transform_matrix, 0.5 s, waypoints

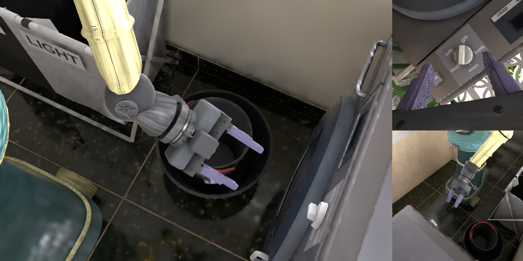R 515 270 792, 84 8 -53, 18 89 42, 64. Camera 551 29 1473, -18 35 -92, 89 45 0
matrix: -0.506 0.181 0.843 0.515 0.452 0.888 0.081 0.270 -0.735 0.422 -0.531 0.792; gripper: 0.064

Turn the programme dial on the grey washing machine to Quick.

matrix: -0.250 0.069 0.966 0.580 0.564 0.821 0.088 0.260 -0.787 0.567 -0.244 0.766; gripper: 0.061
